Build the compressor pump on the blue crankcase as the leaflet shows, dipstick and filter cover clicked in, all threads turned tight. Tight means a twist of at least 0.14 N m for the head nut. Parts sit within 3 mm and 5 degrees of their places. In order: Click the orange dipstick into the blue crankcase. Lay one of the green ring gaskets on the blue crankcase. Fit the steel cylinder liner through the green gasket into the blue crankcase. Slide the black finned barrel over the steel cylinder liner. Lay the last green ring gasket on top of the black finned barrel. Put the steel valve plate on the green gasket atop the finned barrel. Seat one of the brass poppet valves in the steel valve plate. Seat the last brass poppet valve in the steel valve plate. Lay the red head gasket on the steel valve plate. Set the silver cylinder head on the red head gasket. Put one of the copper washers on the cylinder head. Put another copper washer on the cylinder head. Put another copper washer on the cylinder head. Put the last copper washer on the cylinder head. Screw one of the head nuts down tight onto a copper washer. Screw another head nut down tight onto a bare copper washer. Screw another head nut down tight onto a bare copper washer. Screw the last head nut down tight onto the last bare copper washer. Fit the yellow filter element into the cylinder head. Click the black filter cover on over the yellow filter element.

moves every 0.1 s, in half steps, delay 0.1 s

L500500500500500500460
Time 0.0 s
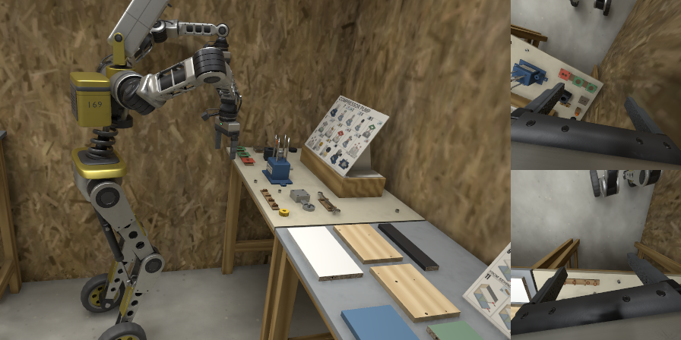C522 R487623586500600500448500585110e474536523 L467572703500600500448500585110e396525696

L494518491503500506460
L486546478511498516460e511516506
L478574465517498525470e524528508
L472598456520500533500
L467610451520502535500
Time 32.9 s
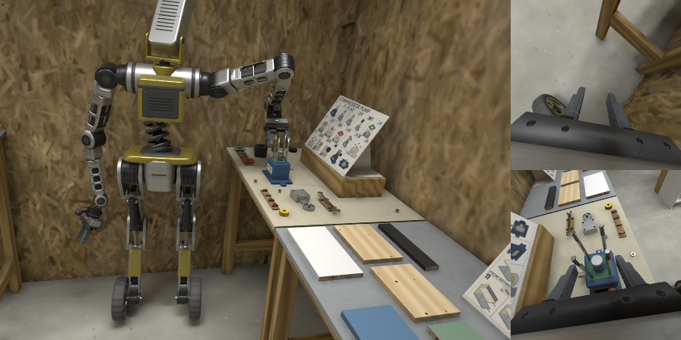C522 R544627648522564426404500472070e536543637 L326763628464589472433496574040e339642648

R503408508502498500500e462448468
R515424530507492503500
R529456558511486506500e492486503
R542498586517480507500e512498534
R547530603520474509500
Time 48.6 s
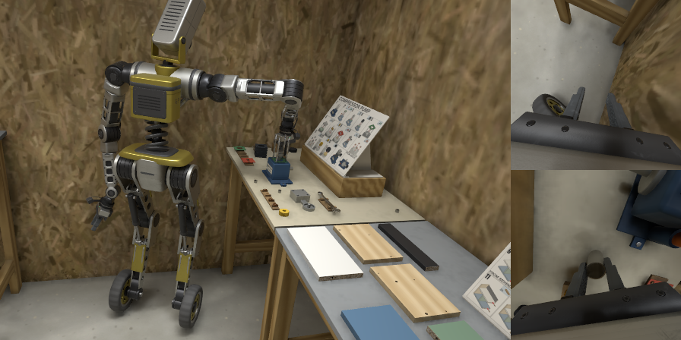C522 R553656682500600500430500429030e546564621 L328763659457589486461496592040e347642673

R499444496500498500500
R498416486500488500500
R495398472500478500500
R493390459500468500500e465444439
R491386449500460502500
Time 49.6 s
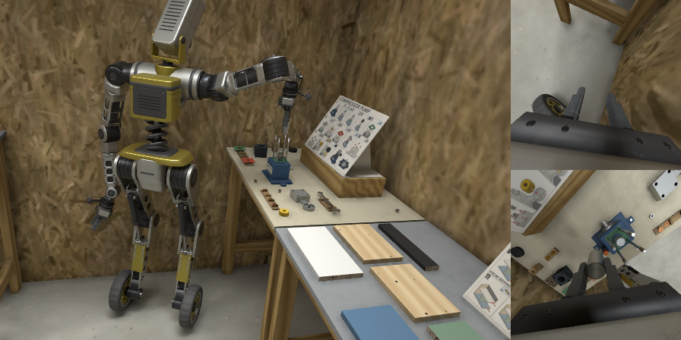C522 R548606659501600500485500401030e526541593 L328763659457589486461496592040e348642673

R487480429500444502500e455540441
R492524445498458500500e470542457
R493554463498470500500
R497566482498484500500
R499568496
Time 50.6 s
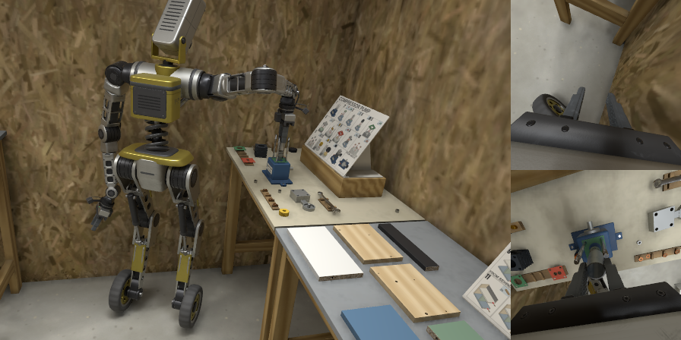C522 R545622643500600500526500404030e516550580 L328763659457589486461496592040e348642673

hold
R502504502502500500500
R503510504
R501512504
R500514500
R500520498
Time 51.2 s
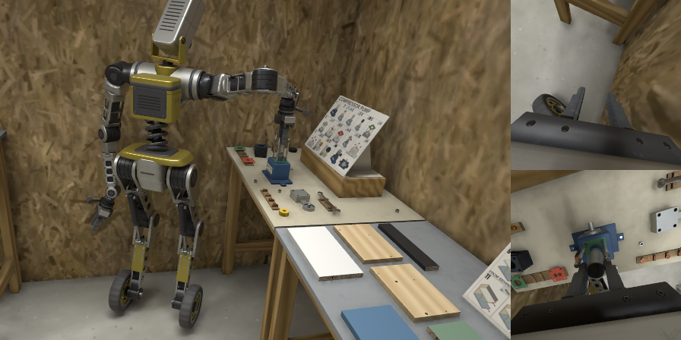C522 R545624644500600500526500404030e516551580 L328763659457589486461496592040e348642673

R500524500
R500532500
R500536500e511514506
R500532500
R500524500
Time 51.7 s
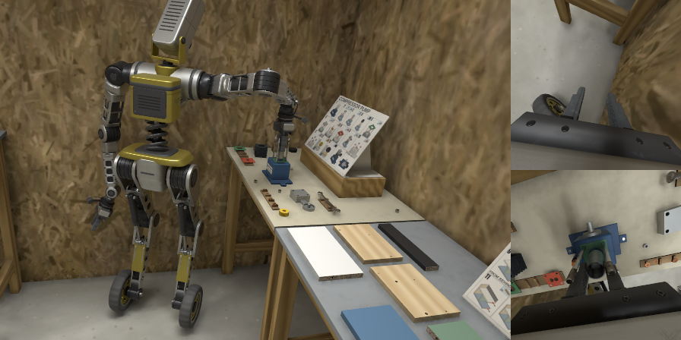C522 R545633644500600500526500404030e518553581 L328763659457589486462496592040e347642673

R500514500
hold
hold
R500500500500500500540
R500500500500500500540
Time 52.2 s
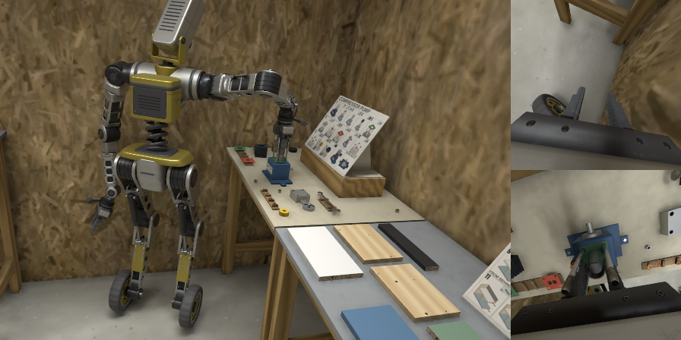C522 R545635644500600500526500403031e519553582 L328763659457589486461496592040e347642673

R500500500500500500537
hold
hold
hold
R500486500
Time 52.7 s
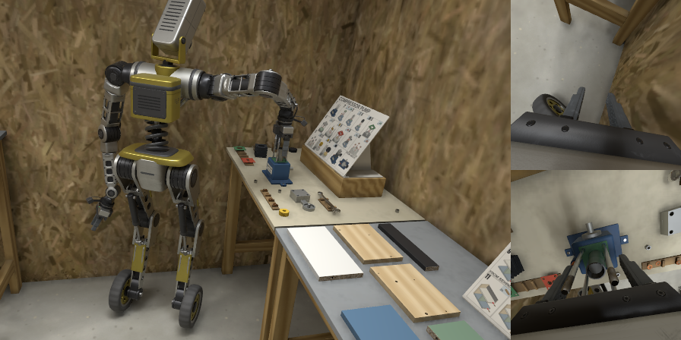C522 R545635644500600500526500403082e519553582 L328763659457589486461496592040e347642673

R500462500
R500446500
R500438500
R500436500
R500434500
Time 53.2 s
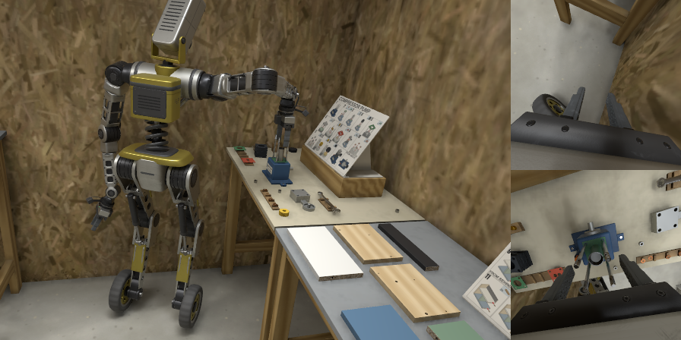C522 R545623644500600500526500403082e516551580 L328763659457589486461496592040e347642673

R499440508500506500500
R498448521500518502500e510496508
R494464544499536506500
R492484568499556508500
R491510587499570508500
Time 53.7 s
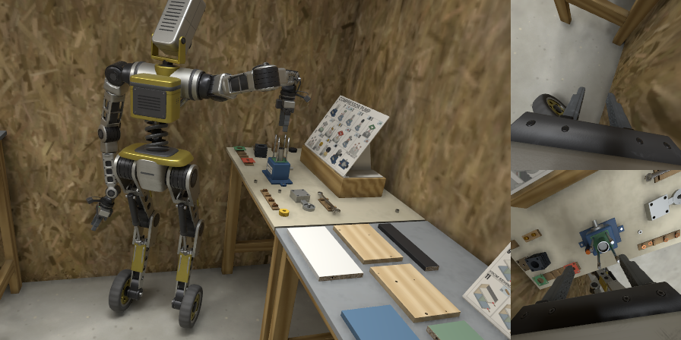C522 R544609651498600500506501400082e518548582 L328763659457589486461496592040e347642673

R489540597502580510500
R487564600504582509500
R489574597506580509500
R490576595507578507500
R492576595507576505500
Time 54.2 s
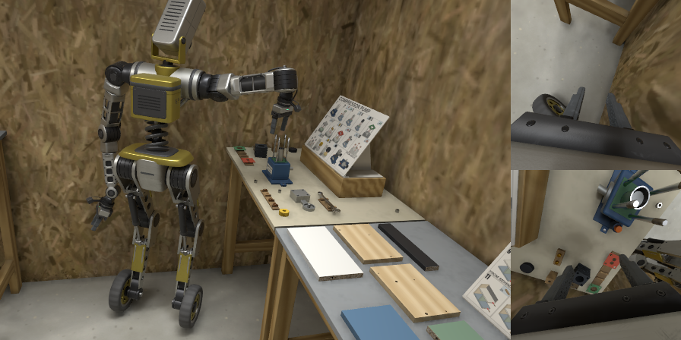C522 R541623678491599507436500423082e536551602 L328763659457589486461496592040e347642673

R492576595509576505500
R492572593511574504500
R494562578509562503500
R498546557506546501500
R500526535504528499500
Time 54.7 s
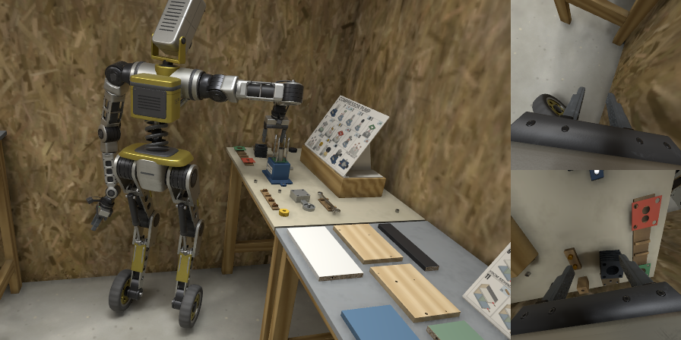C522 R539642701495598519403499477082e546566621 L328763659457589486461496592040e347642673

R500510514502512500500
hold
hold
R486500511502502498500
R470500524
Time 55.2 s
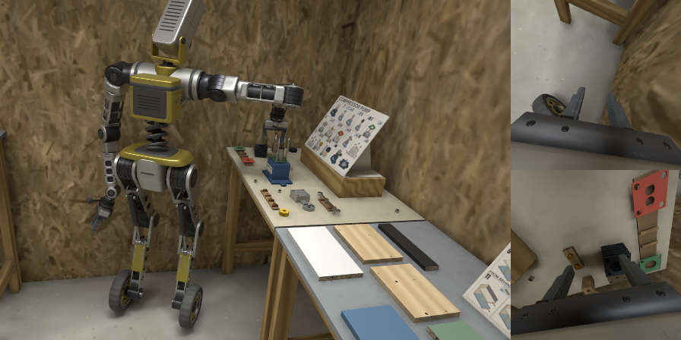C522 R539644705497598520401500487082e547569624 L328763659457589486461496592040e347642673

R457500534500504500500
R454500537500506500500
R461500531500504500500
R472500523500502500500
R486498513500502500500
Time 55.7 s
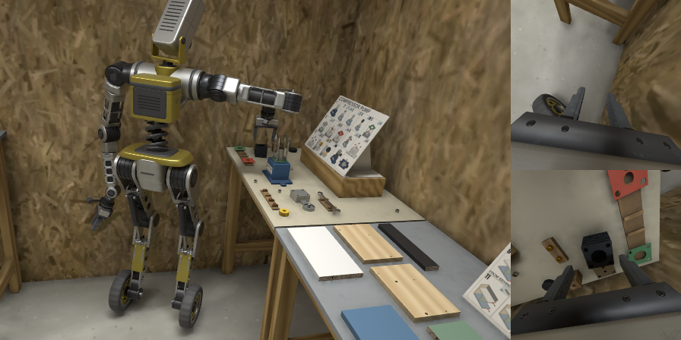C522 R528644713499598521400500490082e548577633 L328763659457589486461496592040e347642673

hold
hold
hold
R500520498
R500538498
R500544500500500502500
